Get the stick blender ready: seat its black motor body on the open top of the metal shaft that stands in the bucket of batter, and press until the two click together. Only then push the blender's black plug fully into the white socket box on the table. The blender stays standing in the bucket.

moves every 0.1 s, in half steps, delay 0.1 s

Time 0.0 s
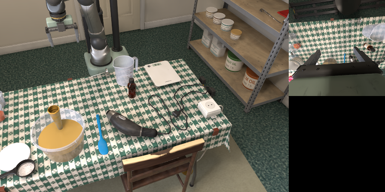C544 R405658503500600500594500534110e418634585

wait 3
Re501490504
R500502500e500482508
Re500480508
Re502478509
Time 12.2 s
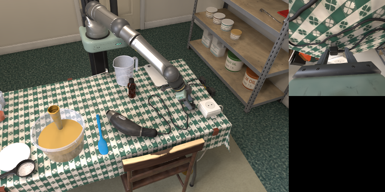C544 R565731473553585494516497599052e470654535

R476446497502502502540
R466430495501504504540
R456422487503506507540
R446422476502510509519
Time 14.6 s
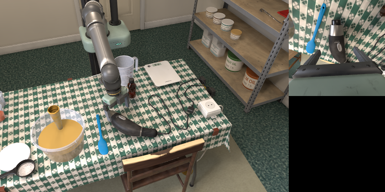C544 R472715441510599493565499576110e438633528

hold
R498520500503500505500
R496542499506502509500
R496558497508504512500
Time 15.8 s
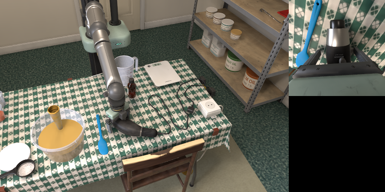C544 R471737441500600499567501575110e444653524

R500500500500500500460
R500500500500500500460
R500500500500500500460
R498500498500500500460
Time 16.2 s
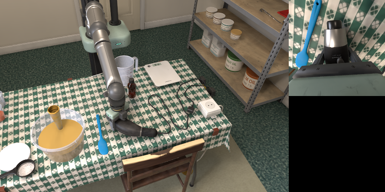C544 R471737441500600499566501575071e444653524

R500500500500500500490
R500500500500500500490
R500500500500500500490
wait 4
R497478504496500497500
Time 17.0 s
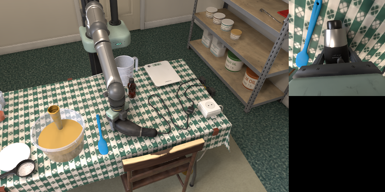C544 R471737441500600499566501575071e444653524

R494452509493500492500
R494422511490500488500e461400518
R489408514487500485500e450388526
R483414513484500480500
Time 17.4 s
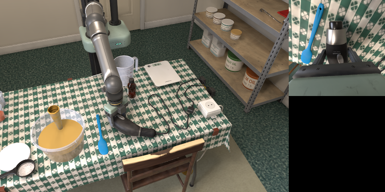C544 R470728442504600495566501575072e439640526

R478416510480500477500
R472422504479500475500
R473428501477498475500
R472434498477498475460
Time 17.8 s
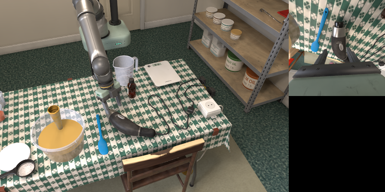C544 R465709445520596480567502575061e425618535

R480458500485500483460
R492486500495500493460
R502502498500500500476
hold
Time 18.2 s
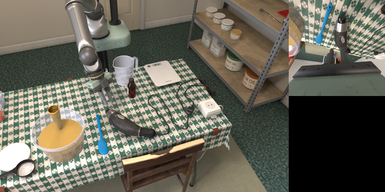C544 R461700444532590469566502575015e415610540

R500500500500500500500
hold
R500500500500500500540
R502506498504500503540
R509518498509500508540
